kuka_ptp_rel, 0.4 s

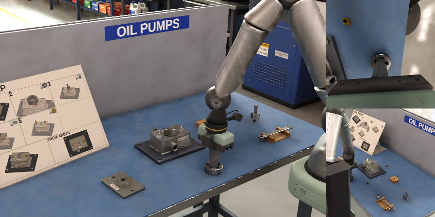R joints 56 22 4 135 -4 22 -53, 251 -280 25, 0 0 -100, -6 100 0, 0. Torso joints 529. Base. Camera 1093 606 734, -54 -74 -39, -81 58 1

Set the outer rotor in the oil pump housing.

PTP_REL {A1 0.24, A2 -0.94, A3 0.16, A4 0.12, A5 0.12, A6 0.81, A7 -0.22}
GRIP(15.0)
